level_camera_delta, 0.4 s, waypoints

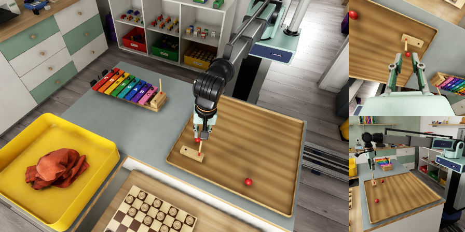R 99 638 458, 0 100 1, -100 0 9, 25. Camera 812, 0 76 65, 100 0 0

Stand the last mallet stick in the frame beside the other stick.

R502564496499500500500
